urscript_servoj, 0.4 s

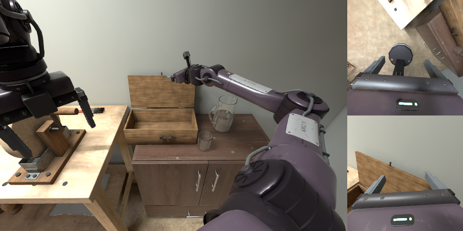R joints 29 87 -26 87 -20 -21 79, 640 -634 354, 88 -37 -30, -31 -92 24, 110. L joints 162 -7 -134 86 -29 74 -163, 440 -58 440, 0 0 -100, 0 -100 0, 110. Torso joints 742. Camera 115 -66 666, 55 -56 -61, -71 -70 0
servoj([0.5103, 1.5191, -0.4611, 1.5188, -0.3526, -0.3706, 1.3812]) # right
rq_move(0) # right
servoj([2.8278, -0.1295, -2.3472, 1.5025, -0.5103, 1.2914, -2.8419]) # left
rq_move(0) # left
set_torso([0.742])

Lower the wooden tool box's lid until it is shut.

servoj([0.6935, 1.2433, -0.6276, 1.4670, -0.0350, -0.7439, 1.2380]) # right
servoj([2.8289, -0.1293, -2.3458, 1.5036, -0.5109, 1.2918, -2.8411]) # left
